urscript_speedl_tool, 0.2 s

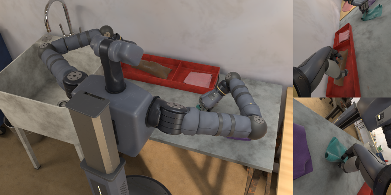R 226 1113 1059, -22 96 17, -84 -9 -54, 0, tips 15 39 123, 16 54 124, 7 45 63, -10 43 56, -22 42 51. L -134 989 1358, 9 99 8, -100 9 2, 24, tips 15 -20 124, 15 -74 125, 6 -43 74, -10 -40 66, -21 -39 59. Base. Camera 1141, -4 68 73, 100 6 0

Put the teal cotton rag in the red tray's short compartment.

speedl(in_tool([-0.016, 0.010, -0.048, 0.01, 0.00, 0.03]), a=5) # right
rq_move(255) # right
set_thumb([0.000, 0.000, 0.000]) # right
set_index([0.000, 0.000, 0.000]) # right
set_middle([0.000, 0.000, 0.000]) # right
set_ring([0.000, 0.000, 0.000]) # right
set_little([0.000, 0.000, 0.000]) # right
speedl(in_tool([0.000, 0.000, 0.000, 0.00, 0.00, 0.00]), a=5) # left
rq_move(191) # left
set_thumb([0.000, 0.000, 0.000]) # left
set_index([0.000, 0.000, 0.000]) # left
set_middle([0.000, 0.000, 0.000]) # left
set_ring([0.000, 0.000, 0.000]) # left
set_little([0.000, 0.000, 0.000]) # left
set_base([0.000, 0.000, 0.00])
